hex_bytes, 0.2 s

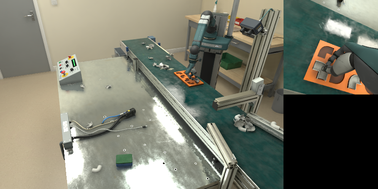R 429 841 1571, 52 84 -15, -85 51 -12, 0, tips 23 34 125, 20 48 120, 5 40 64. Base. Camera 1774, 0 53 85, 100 0 0

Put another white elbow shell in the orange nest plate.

7F58308577FF80480DFFF800800800800800800800800800800800800
